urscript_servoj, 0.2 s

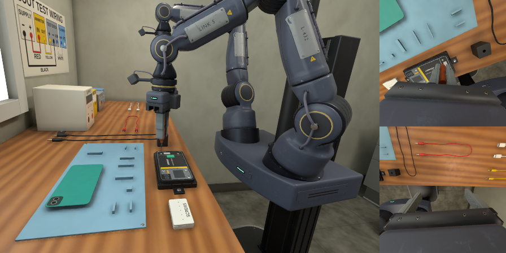R joints -5 -1 -13 91 -20 88 -8, 362 -361 1069, 0 0 -100, 0 -100 0, 110. L joints -60 43 -44 96 12 59 161, 432 21 902, 0 0 -100, -58 -81 0, 14. Torso joints 437. Camera 550 571 1085, -33 -90 -27, -94 32 7
servoj([-0.0893, -0.0245, -0.2290, 1.5830, -0.3533, 1.5347, -0.1353]) # right
rq_move(0) # right
servoj([-1.0515, 0.7557, -0.7658, 1.6802, 0.2067, 1.0223, 2.8034]) # left
rq_move(223) # left
set_torso([0.437])

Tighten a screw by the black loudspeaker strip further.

servoj([-1.0517, 0.7573, -0.7672, 1.6773, 0.2070, 1.0252, 2.8081]) # left
rq_move(254) # left
